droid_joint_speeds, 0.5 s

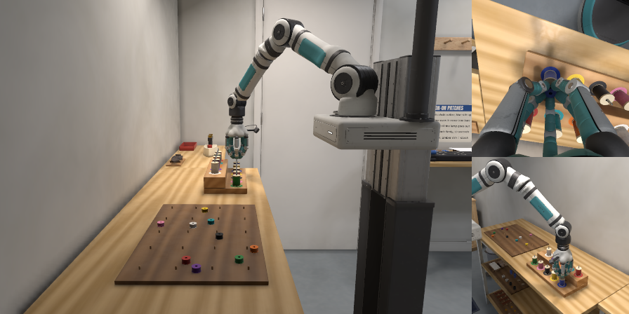R joints 52 51 85 0 44 -104, 435 -481 102, 0 0 -100, 61 79 0, 16, tips 0 -16 146, 15 -5 147, 9 13 146, -10 13 147, -14 -5 147. Torso joints 808. Base. Camera 455 1190 396, -1 -98 -18, -100 1 1

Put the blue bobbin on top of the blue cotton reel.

[0.00, 0.05, -0.01, 0.00, -0.04, 0.00, 0.99, 0.000, 0.000, 0.000, -0.002, -0.003, -0.002, 0.000, 0.000, 0.000, 0.000, 0.000, 0.000, 0.000, 0.000, 0.000, 0.000, 0.000, 0.000, 0.000]
